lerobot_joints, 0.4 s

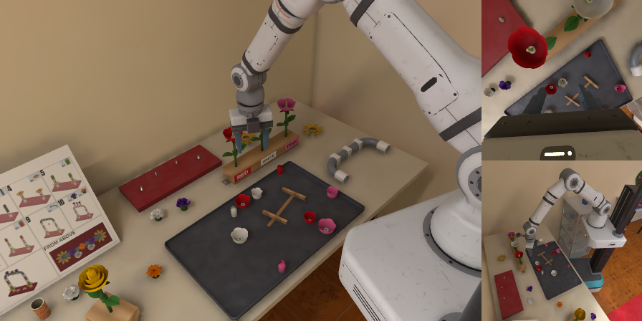R joints -20 50 94 -1 35 32, 607 195 892, 1 0 -100, -21 -98 0, 64. Torso joints 596. Base. Camera -202 500 1553, 73 -24 -63, -36 -93 -6
{"j1.pos": -19.7, "j2.pos": 50.2, "j3.pos": 94.0, "j4.pos": -0.7, "j5.pos": 35.4, "j6.pos": 32.4, "grip.pos": 58, "t1.pos": 596.2, "forward.pos": 0.0, "left.pos": 0.0, "turn_left.pos": 0.0}

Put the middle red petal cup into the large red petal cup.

{"j1.pos": -25.7, "j2.pos": 57.5, "j3.pos": 95.7, "j4.pos": 0.0, "j5.pos": 26.6, "j6.pos": 49.9, "grip.pos": 58, "t1.pos": 596.2, "forward.pos": -0.2, "left.pos": 0.0, "turn_left.pos": 0.0}
